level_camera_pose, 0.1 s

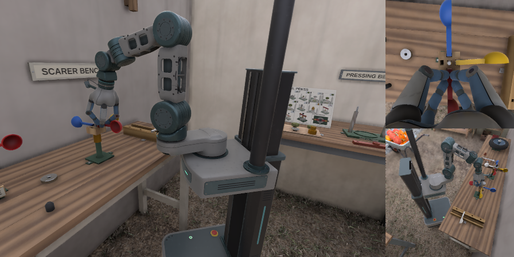R -382 260 786, -26 96 11, 90 19 40, 14, tips 0 -15 155, 14 0 155, 0 18 156, -17 0 157. Base. Camera 444, 1 33 94, 100 -4 0
R404565446474596511590519540014t500500500i500500500m500500500r500500500 B500500500

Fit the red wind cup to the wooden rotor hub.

R405568446478597510590516540000t500509495i483498490m502482490r519498490
